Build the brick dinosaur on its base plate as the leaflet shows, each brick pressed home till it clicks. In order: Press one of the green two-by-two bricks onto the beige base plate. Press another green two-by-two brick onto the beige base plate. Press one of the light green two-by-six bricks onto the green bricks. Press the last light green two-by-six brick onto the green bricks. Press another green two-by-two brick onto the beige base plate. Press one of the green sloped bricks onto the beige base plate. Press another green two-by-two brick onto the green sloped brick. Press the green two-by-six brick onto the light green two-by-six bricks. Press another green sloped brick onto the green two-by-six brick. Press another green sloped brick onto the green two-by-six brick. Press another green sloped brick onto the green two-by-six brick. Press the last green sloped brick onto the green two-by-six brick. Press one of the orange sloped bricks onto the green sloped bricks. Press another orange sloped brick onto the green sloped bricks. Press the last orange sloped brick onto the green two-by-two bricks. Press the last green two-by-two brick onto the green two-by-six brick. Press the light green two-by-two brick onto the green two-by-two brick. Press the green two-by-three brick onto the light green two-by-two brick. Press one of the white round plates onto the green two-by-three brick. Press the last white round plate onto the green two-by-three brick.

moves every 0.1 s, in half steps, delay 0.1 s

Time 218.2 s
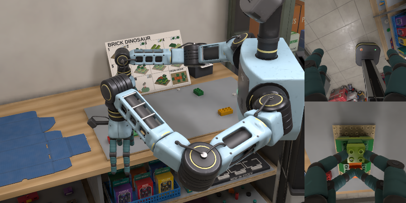C529 R462723646504600501595496531024t519481629i519522631m481505626r481495626e538669646 L471679489500600500505500600112t519566631i519434631m481434631r481566631e523651439

R503516500
R501520501
R501522501
hold
hold
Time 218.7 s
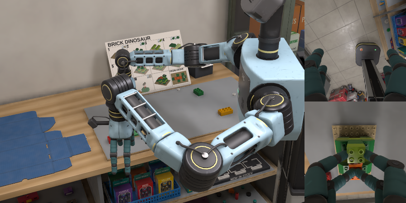C529 R462725646503600501595497531024t519481629i519522631m481505626r481495626e537670645 L472679489500600500505500600112t519566631i519434631m481434631r481566631e523651439

hold
R503510500t500522491i501462479m500476483r500525483
R503504500500500500500t500508497i500486495m500491495r500509495
R503500500t500499500i500501500m500501500r500499500
R503498500t500497500i500503500m500503500r500497500
Rt500495500i500504500m500505500r500496500
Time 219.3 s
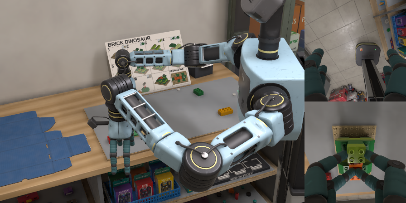C529 R462725646503600502595496531026t519481629i519523631m481506627r481494627e537670646 L471679489500600500505500600112t519566631i519434631m481434631r481566631e523651439

R504496499t500489501i500508500m500517503r500484503
R504488499i500508500m500518503r500482503
R504478499t500496501i500503500m500517503r500483503
R504464499i500499500m500510502r500489502
R506452500t499500500i500499500m500507501r500493501
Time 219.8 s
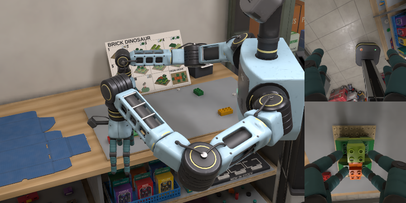C529 R462724646503600502595496531045t519470630i519531631m481520629r481480629e538670646 L471679489500600500505500600112t519566631i519434631m481434631r481566631e523651439

R514448509t499499501m500504501
R532450521499498501500m500503501
R566462547499496501500
R601476572499494501500
R629488594497492500500
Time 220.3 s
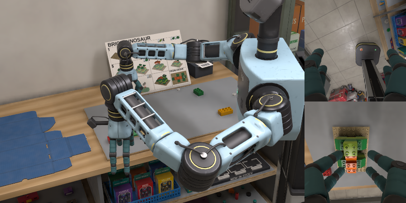C529 R466715649502600502595497532044t518470631i519530631m481530631r481471631e542667651 L471679489500600500505500600112t519566631i519434631m481434631r481566631e523651439

R648496607497490500500
R656498613497490500500
R660498615499490499500
R660496612500490500500
R660498612500488500500
